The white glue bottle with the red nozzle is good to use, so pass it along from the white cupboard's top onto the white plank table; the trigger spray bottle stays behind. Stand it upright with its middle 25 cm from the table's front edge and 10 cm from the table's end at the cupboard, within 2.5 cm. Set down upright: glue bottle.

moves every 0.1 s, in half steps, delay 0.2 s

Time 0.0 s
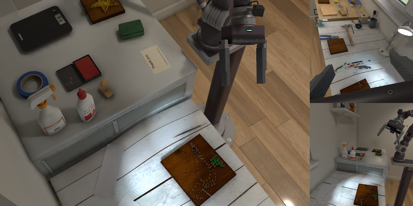C560 R557705380504557418411464471110e572660493

hold
R493502501501502499500
R484506504504504499496
R460516511510508499500
R433528521516514496495
R412534528518518493500
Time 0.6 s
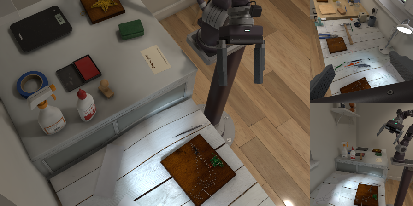C560 R552707381502559420410466473106e572660492

R404534530521520493500
R399534532520522494500
R399536532518524493496
R399534532517524494500
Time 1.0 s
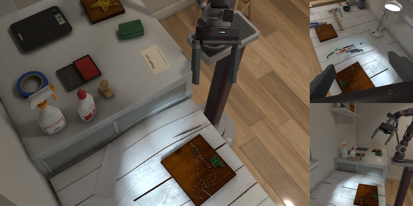C560 R533714387495570429405474481105e568658487

R399532532514524494500
R401532533514524494500
R399534535513524496496
R401532533510524496500
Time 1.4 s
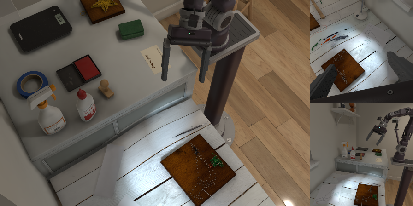C560 R511721394488578439402481495101e561656479

R399532532509524494500
R399532532507524493500
R401532530506524494496
R401532530506524494500
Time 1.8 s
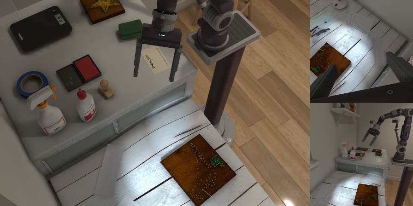C560 R490728401482583446402486511097e550656472

R401532530503522494500
R401534528501522493500
R401536525501524493497
R402536523500524494500
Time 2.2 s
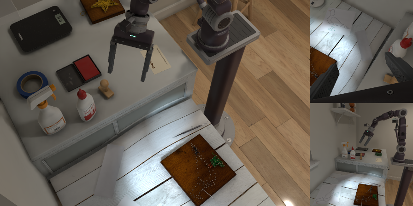C560 R469735407479585452404491526093e536658465

R404538522497522494500
R414542515496520493500
R428544507497518494496
R452536500499514496500
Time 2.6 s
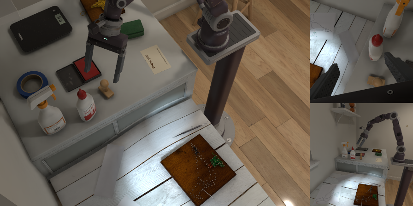C560 R449744412477586454409497541090e519664461

R476522496499508499500
R492510494497504500500
hold
hold
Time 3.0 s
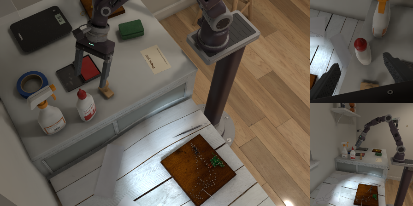C560 R443749411476586455412500547086e513667458

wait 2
R497512494
R492528489
R486550477
R480564469
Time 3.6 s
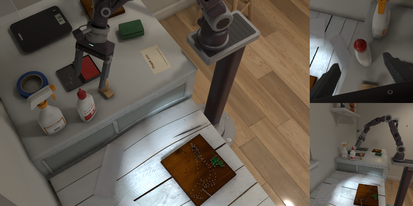C560 R442751410476586455412500547086e511669457

R479570465
R480566466
R483556472
R486544477500502500478
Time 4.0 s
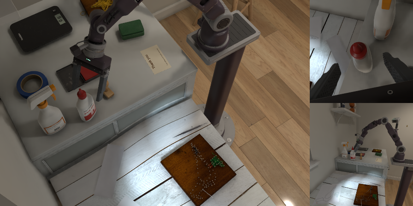C560 R438764404476586455412500547086e503676451

R492526486
R497512494
R499504499
hold
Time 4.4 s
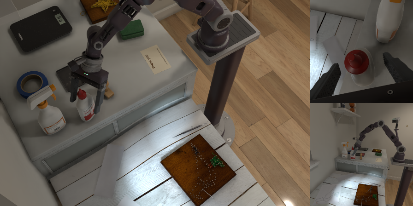C560 R436773400476586455412500548086e499680448

R500500500
R500500500500500500469
hold
hold
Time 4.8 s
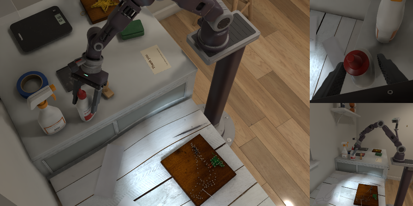C560 R436773400476586455412500548054e499680448

hold
R500498500
R500492500
R501482499501500501504
R504464499
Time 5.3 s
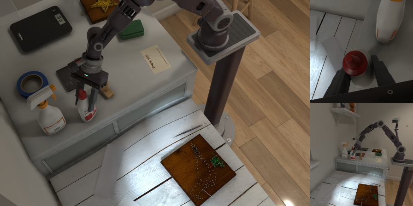C560 R436772400476586455412500548040e499680448

R507452499
R508458500
R509472497
R504486499
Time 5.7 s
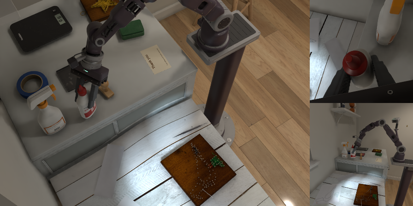C560 R437764400475586456412500548040e504676448

hold
hold
hold
hold
hold
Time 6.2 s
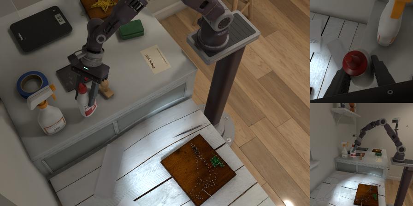C560 R437763399475586455412500548040e505676449

R513498499
R527496496499504499500
R555492490500510500500
R582490486500514500500
R601496482500518500500
R608504481501518499500
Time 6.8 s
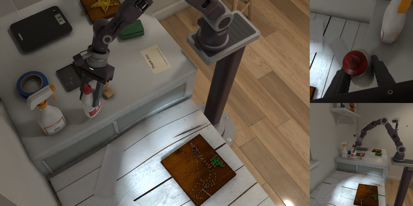C560 R446762398473586456415500552040e514670447

R608518481501518499500
R602530481500518497500
R595546482500518497500e571506447
R586562485501518499500e561518437
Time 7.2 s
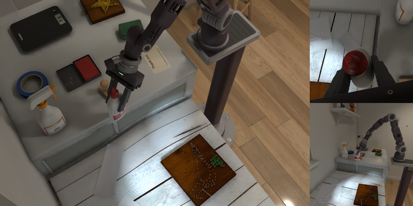C560 R468764394467586461423500564040e532665441

R574576486500518500500e534528438
R562588489500518500500e498536443
R548598495501518499500e458544449
R535602499501518496500e435556449
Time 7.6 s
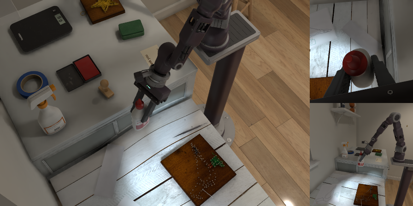C560 R486779391461585465433500574040e540671428

R525602500500512497500e417568453
R518600499499506499500e404580460
R511584497e410576474
R506564497e432564483
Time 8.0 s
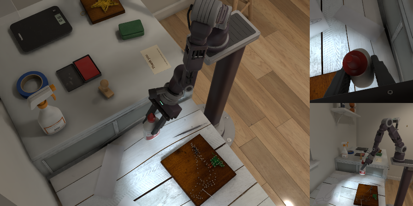C560 R492801390458586471441499581040e523686417

R501544499e458544491
R500526500e473528496
R500514500e482516501
R500506500e486510503
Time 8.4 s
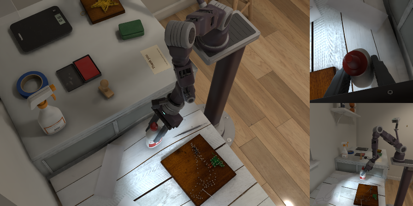C560 R493814390458586470442500581040e512697415

R500502500
R500500500
hold
hold
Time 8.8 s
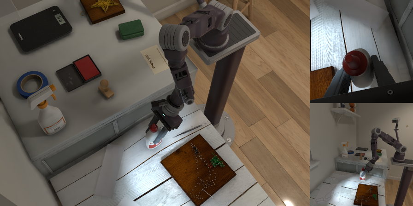C560 R493815390458586470442500581040e510698415

R500500500500500500522
hold
hold
hold
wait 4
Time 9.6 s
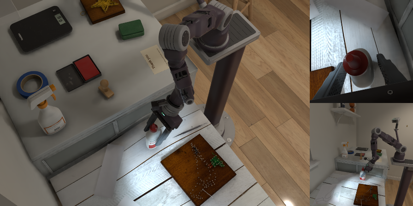C560 R493815390458586470442500581062e511698415

R501496501501500499518
R503486503
R508464506503500497500
R517438511504500493500
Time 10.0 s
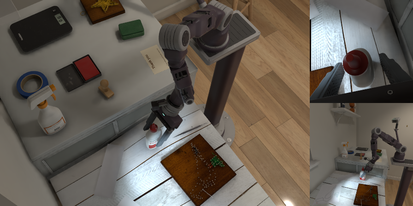C560 R494815390459586470442500581080e511696416

R523418517506500492500
R522412520509500492500
R524408519507500490500e559416571
R525406511504500490500e521428595
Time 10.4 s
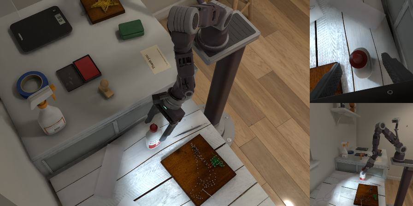C560 R497801393462589474442499581080e522679425

R520424509503500492500
R513452507503500494500
R507476504
R501492501
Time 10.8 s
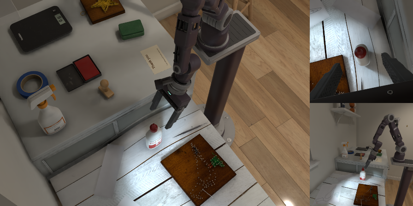C560 R502783396468592477442500581080e525668442

R500498500501500499500
hold
hold
hold
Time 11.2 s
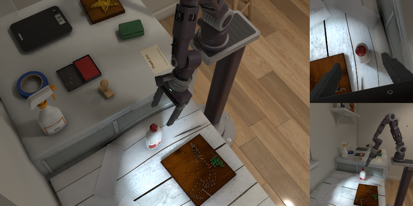C560 R502781396468592478442500581080e524667443

hold
hold
hold
hold
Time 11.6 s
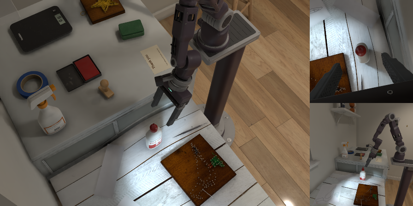C560 R502781396468592478442500581080e524667443

hold
hold
hold
hold
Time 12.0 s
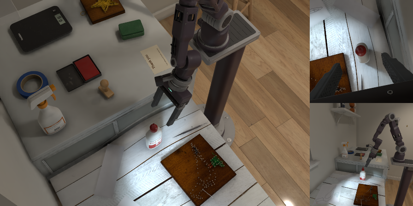C560 R502781396468592478442500581080e524667443

done
